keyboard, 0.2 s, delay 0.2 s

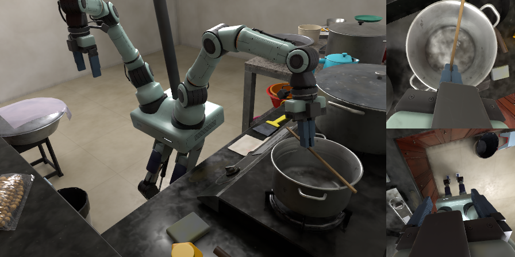R -386 361 1011, 0 100 0, -73 0 68, 94. L 295 479 686, 9 94 -33, -97 0 -26, 6. Camera 669, -2 52 85, 100 4 0

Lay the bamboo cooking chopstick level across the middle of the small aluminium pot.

L> f4 x6
